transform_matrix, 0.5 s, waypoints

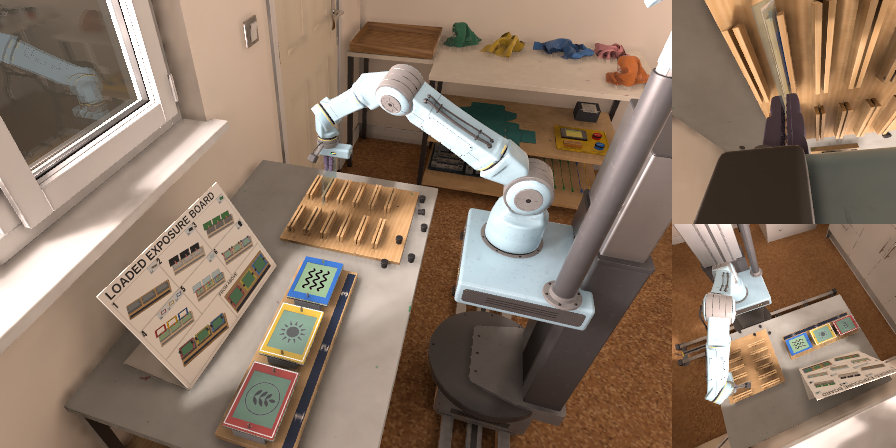R 654 -160 850, 0 0 -100, -100 -2 0, 3. Base. Camera 238 1016 1665, 24 -72 -65, -95 -31 -1
matrix: 0.016 -1.000 0.001 0.654 -1.000 -0.016 -0.002 -0.160 0.002 -0.001 -1.000 0.850; gripper: 0.003
base: 0.000 0.000 0.000

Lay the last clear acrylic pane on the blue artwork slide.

matrix: 0.180 -0.981 0.078 0.655 -0.984 -0.181 -0.006 -0.161 0.020 -0.076 -0.997 0.906; gripper: 0.000
